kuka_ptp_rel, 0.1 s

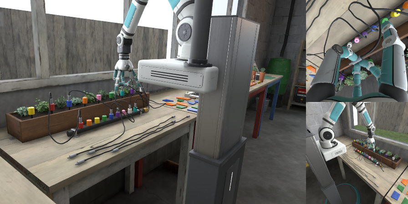R joints 10 33 114 -1 34 -11, 532 -87 206, -1 -1 -100, 100 2 -1, 9, tips 0 -13 132, 90 -29 145, 7 11 132, -7 10 133, -89 -29 145. Torso joints 872. Base. Camera -383 826 455, 59 -77 -25, -78 -62 5

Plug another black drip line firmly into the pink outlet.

PTP_REL {A1 -1.61, A2 2.36, A3 -3.51, A4 0.01, A5 1.15, A6 1.60}
GRIP(0.0)
